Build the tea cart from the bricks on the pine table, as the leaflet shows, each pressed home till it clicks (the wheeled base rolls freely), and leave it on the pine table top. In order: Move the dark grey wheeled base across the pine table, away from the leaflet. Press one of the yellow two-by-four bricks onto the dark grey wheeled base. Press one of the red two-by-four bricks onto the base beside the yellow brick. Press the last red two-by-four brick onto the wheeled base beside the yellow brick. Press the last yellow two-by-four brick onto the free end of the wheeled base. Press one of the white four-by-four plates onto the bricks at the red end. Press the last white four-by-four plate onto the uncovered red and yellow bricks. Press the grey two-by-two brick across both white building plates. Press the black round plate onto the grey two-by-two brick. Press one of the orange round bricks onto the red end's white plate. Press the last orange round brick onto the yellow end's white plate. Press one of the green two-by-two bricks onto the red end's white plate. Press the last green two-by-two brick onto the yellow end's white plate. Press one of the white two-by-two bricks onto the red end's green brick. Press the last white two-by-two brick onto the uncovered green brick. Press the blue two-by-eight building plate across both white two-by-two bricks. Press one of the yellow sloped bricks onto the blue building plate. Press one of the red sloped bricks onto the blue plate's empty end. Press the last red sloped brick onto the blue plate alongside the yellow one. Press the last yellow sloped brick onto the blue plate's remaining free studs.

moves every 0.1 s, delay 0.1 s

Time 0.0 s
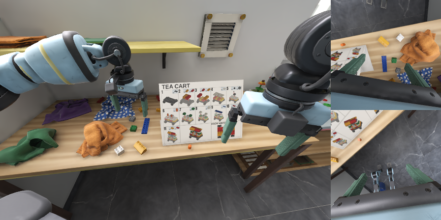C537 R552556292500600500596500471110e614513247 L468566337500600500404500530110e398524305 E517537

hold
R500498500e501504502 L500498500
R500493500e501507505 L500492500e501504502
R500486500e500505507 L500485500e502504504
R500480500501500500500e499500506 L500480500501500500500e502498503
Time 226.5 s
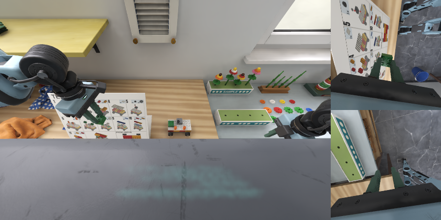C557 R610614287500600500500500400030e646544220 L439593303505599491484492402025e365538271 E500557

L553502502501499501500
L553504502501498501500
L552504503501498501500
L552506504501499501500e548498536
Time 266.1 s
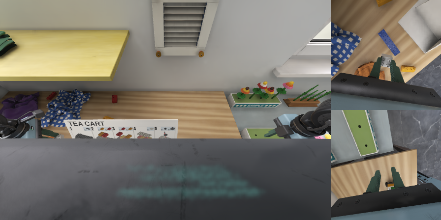C557 R610614287499600500500500400030e646544221 L374625292515598510553501415025e355529225 E500557

L523462478495506505500
L526458490495508507500
L526458500496509508500
L524459508497508508500
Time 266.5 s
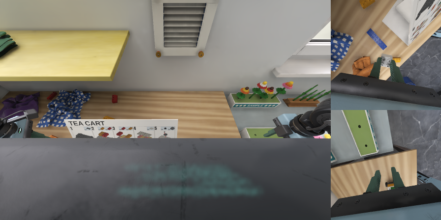C557 R610615288499600500500500400030e646544221 L384609284507600502544499410025e357519218 E500557

L518471508498506506500
L509492505499503503500
L503505503
hold
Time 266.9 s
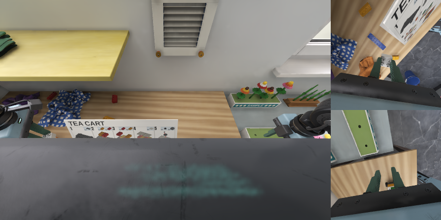C557 R610615288499600500500500400030e646544221 L390600286500600500537500407025e356521221 E500557

hold
hold
hold
hold
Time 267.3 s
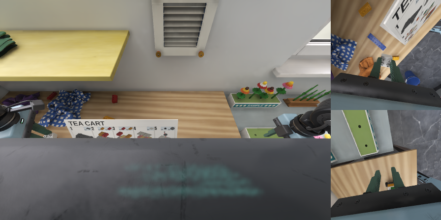C557 R610615288499600500500500400030e646544221 L390601287500600500537500407025e356521221 E500557

hold
L499500500
hold
hold
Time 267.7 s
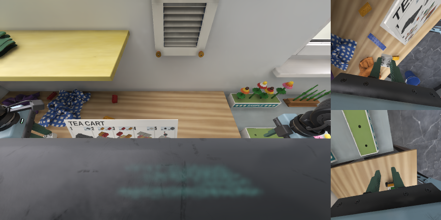C557 R610615288499600500500500400030e646544221 L390601287500600500537500407025e356521221 E500557

hold
B498498500
B494494500
B487487500
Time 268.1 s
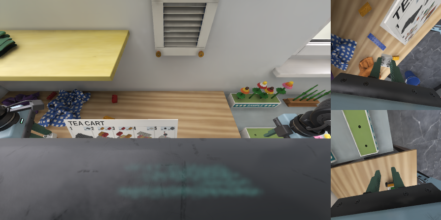C557 R610614287500600500500500400030e646544221 L390601287500600500537500407025e356521221 E500557

B480479500
B473473500
B469470500
B467467500
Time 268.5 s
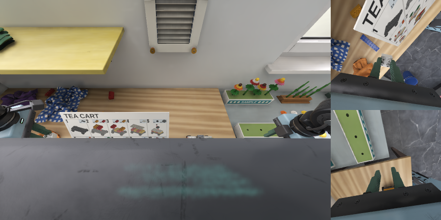C557 R610615287499600500500500400030e645544223 L390601287500600500537500407025e355521223 E500557

B467466500
B467467500
B469469500
B473473500
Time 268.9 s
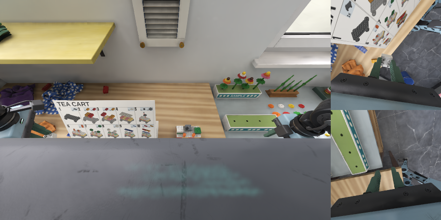C557 R610615287499600500500500400030e644544223 L390601287500600500537500407025e354521223 E500557

B478478501
B484484501
B491491500
hold
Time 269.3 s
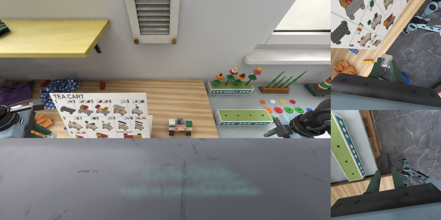C557 R610615288499600500500500400030e645544222 L390600287500600500537500407025e355521222 E500557

hold
hold
hold
hold
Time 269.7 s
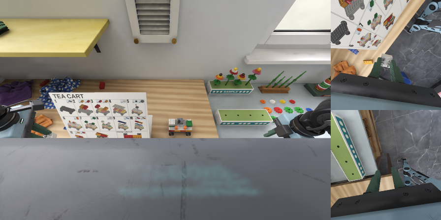C557 R610614287500600500500500400030e647544221 L390601287500600500537500407025e357521221 E500557

L509500501500501500500
L520501505500502500500
L536503509500504500500
L550503512500504500500
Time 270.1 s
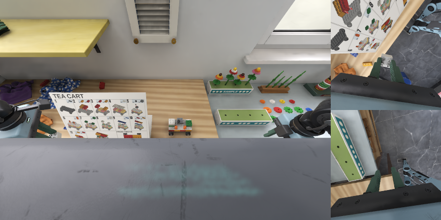C557 R610615288499600500500500400030e646544221 L396601288500600500536500407025e355524224 E500557

L558503513500504500500
L558503514500504500500e511573561
L559504514500504500500e524565566
L561503515500504500500e534552569
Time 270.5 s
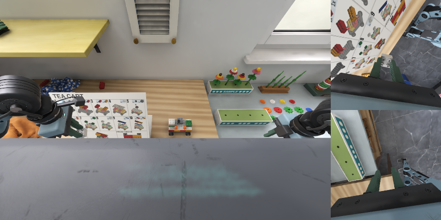C557 R610615287500600500500500400030e646544221 L420602293500600500530500404025e356552245 E500557

L563504514500504499500e539532568
L563504514500505499500e541511567
L562503514500505500500e543495563
L562502514500505500500e547488558
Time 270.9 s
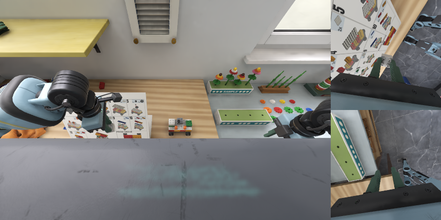C557 R610614287500600500500500400030e646544221 L447603299500600500523500403025e372566274 E500557

L562502514500504499500e550485551
L562504513500504499500e553494543
L562503514500504499500e557501536
L562503514500505499500e558498530
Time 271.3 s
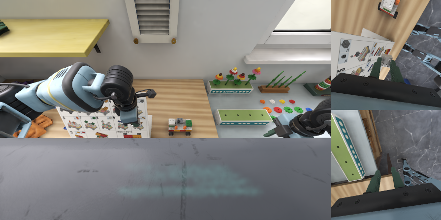C557 R610615288500600500500500400030e646544221 L473605305499600500517500401025e394562297 E500557

L562504514500505499500e557490526
L562503514501505499500e558491520
L562503514501504499500e559497513
L562504514500504499500
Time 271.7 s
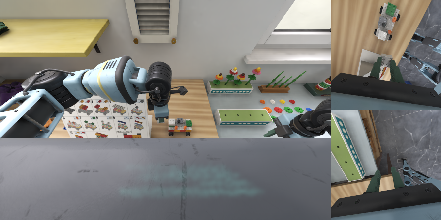C557 R610615287500600500500500400030e646544221 L499606311499600500510500401025e419559308 E500557

L559513514500505499500
L555524513500505499500
L546535511500504499500
L537542509500504499500
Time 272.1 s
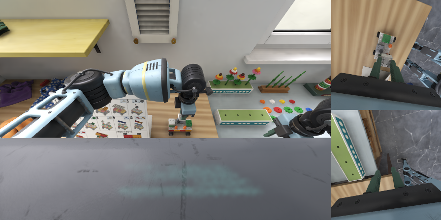C557 R610615288500600500500500400030e646544221 L524613316499600500504500400025e444560310 E500557

L524538506500504499500
L514527503501503499500
L506514502501502499500
hold
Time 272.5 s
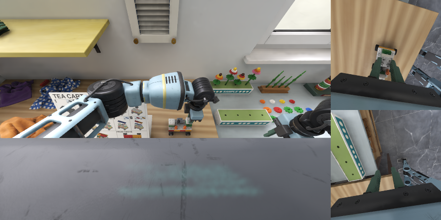C557 R610615288499600500500500400030e646544221 L533626318499600500499500400025e457566306 E500557

L500501500
hold
hold
hold
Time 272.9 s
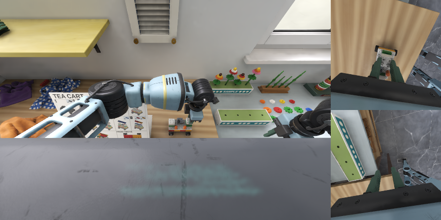C557 R610615288499600500500500400030e646544221 L534628319500600500499500400025e457567306 E500557

hold
hold
hold
L501502500499500499500
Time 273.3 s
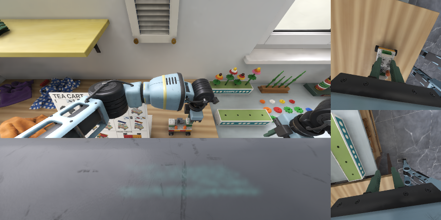C557 R610615288499600500500500400030e646544221 L534628318500600500499500400025e457567306 E500557

L501504500
L501504500
L500504500
L500504500
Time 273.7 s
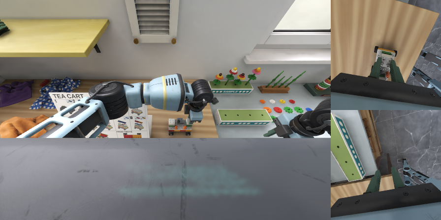C557 R610615288499600500500500400030e646544221 L534629318501600499499499400025e457568305 E500557

L500505501
L500506501
L500508500
L499508500
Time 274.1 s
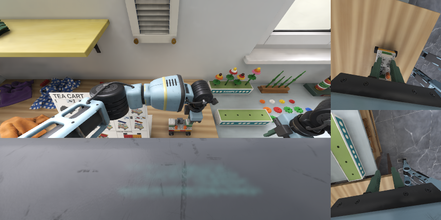C557 R610615288499600500500500400030e646544221 L534630319501600499499499400025e458568305 E500557

hold
L499503500
L499501500
hold
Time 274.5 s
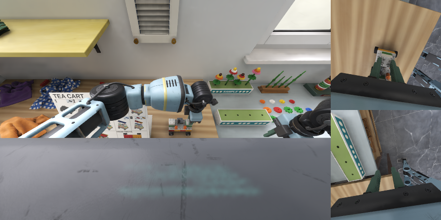C557 R610615288499600500500500400030e646544221 L534631319501600500499500400025e458568305 E500557

hold
hold
hold
L500501500500500500510
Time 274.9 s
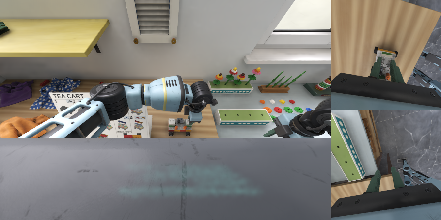C557 R610615288499600500500500400030e646544221 L534631319501600500499500400025e457569305 E500557

hold
hold
hold
L500500499
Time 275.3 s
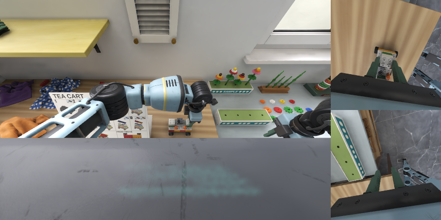C557 R610615288499600500500500400030e646544221 L534631319501600500499500400034e457568305 E500557

L499495498
L495487497
L482482490500501501500
L468480482500502502500
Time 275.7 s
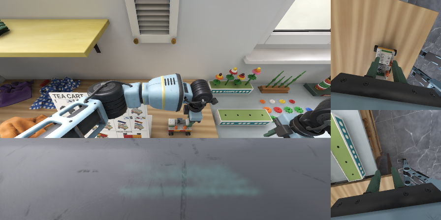C557 R610615288499600500500500400030e646544221 L532627317501600500498500400035e456567306 E500557

L459480477500502501500
L456480476499502501500
L455481476498501500500
L454482476496499500500
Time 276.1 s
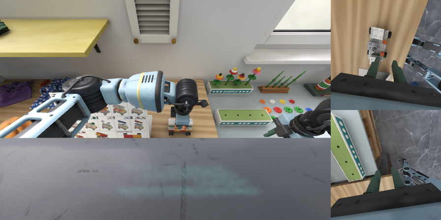C557 R610615288499600500500500400030e646544221 L515619308499600500495500400035e440565309 E500557

L452484478495496499500
L451486480494493498500
L450489483493489497500
L449491486492485496500
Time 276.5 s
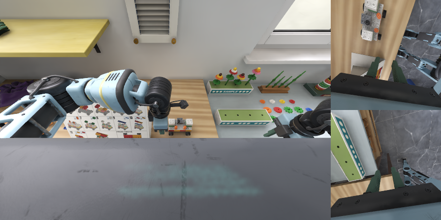C557 R610615288499600500500500400030e646544221 L495612299503600493503493400035e419563307 E500557

L448493490492482496500
L448494494493479496500
L448495498494477496500
L448496501495477496500
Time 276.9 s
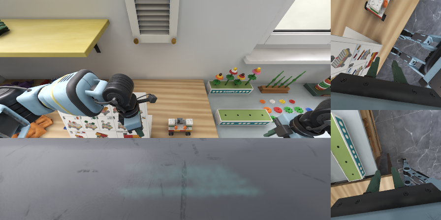C557 R610615288499600500500500400030e646544221 L472609296512598485530482406035e393563296 E500557

L448497503496477497500
L448497505497477498500
L448497506498479499500
L447497506499480500500
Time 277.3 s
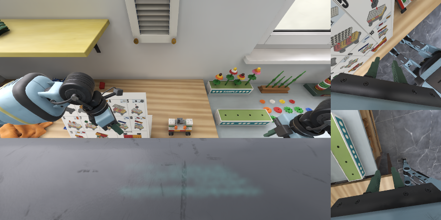C557 R610615288499600500500500400030e646544221 L450608298522597486558475423035e370559275 E500557

L447497506499480500500
L447497506500482500500
L447498506500483501500
L446498507501484502500
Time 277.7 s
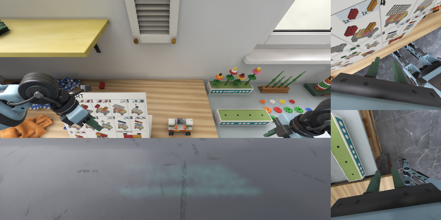C557 R610615288499600500500500400030e646544221 L427606301526596492577475442035e358551254 E500557

L446499507501485503500
L446499507501486503500
L446501506501487504500
L446502506502488504500
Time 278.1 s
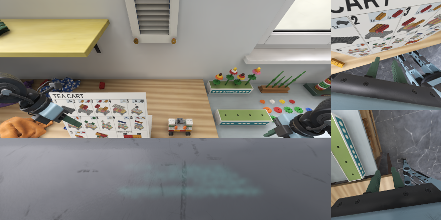C557 R610615288499600500500500400030e646544221 L404606304523597499589478461035e354543238 E500557

L445503507502489505500
L446504507501490505500
L447506508501492505500
L446508509501492506500
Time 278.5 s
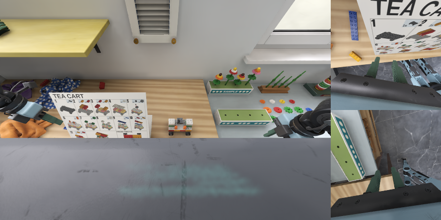C557 R610615288499600500500500400030e646544221 L384607306518598503595484474035e354539231 E500557

L447511511501493507500
L449515513500494507500
L452521516500495507500
L457527519500496507500
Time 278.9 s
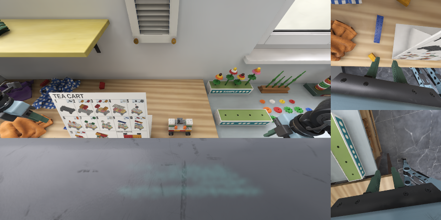C557 R610615288499600500500500400030e646544221 L358613312507600506599494485035e354540232 E500557

L468534523499498506500
L480539527498499504500e507524538
L495543530497500503500
L506541532498501502500
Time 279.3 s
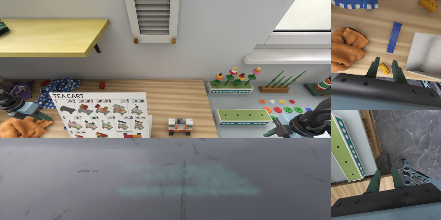C557 R610615288499600500500500400030e646544221 L346628322500600503599500488035e356548245 E500557

L516542529497501500500
L519537526
L515529517499501500500
L507519507
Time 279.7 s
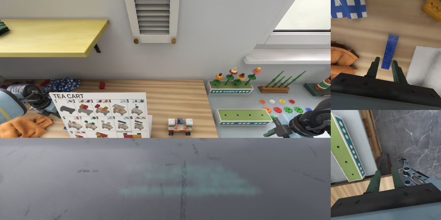C557 R610615288499600500500500400030e646544221 L351643332500600500599500487035e362560261 E500557

L502510501500500500500
hold
hold
hold
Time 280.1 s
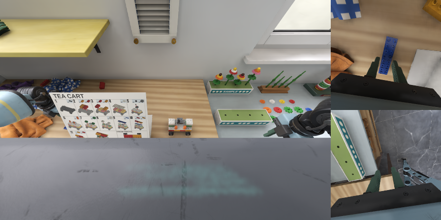C557 R610615288499600500500500400030e646544221 L353648334500600499599500486035e365563264 E500557

hold
hold
hold
L501506500500500500495
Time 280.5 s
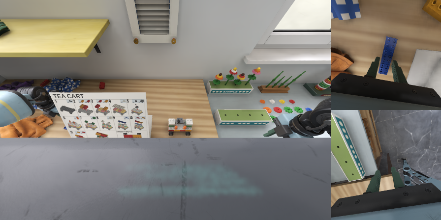C557 R610615288499600500500500400030e646544221 L353648334500600500599500486035e365563264 E500557

L503512500
L503512500
L501507500
L499505500501500500500
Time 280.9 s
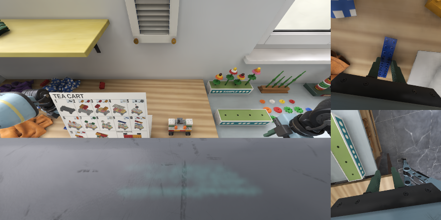C557 R610615288499600500500500400030e646544221 L354652334500600499599500486030e366565265 E500557

L500506500
L500504500
hold
hold
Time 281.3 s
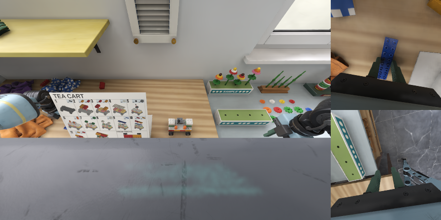C557 R610615288499600500500500400030e646544221 L353654334500600500599500486030e366565265 E500557

L500501500500500500480
hold
hold
hold
